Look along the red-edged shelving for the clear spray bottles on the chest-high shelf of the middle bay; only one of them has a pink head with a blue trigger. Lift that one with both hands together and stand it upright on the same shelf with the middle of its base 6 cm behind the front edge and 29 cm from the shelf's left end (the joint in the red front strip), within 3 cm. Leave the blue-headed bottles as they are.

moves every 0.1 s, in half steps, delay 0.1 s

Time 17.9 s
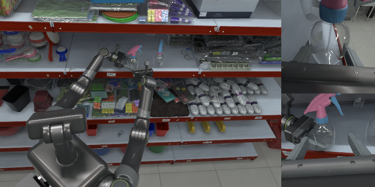C547 R512716517475521595597500525086e515740400 L507734533593537494493500400066e423740476

hold
hold
R492502506506502501500
R484508518511504502500
R476512529517504503500
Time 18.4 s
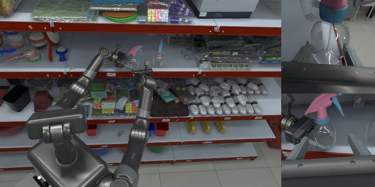C547 R511717518476519595597500525086e514740400 L507734533593537494493500400066e423740476

R473512535518504505500
R480508531515504504500
R488506525511504502500
R492504520508504502500
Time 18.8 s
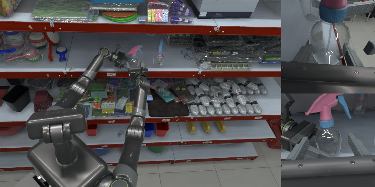C547 R506719526478507597598500522086e509737402 L507734533593537494493500400066e423740476

R492502517506504501500
R493500512506504501500
R497500502
R500500493502502499500
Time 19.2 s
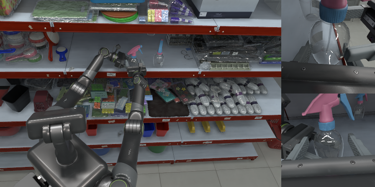C547 R505721532481502598598500519086e507728405 L507734533593537494493500400066e423740476

R500496490500502500500
R499496488
R498498487500500500494
hold
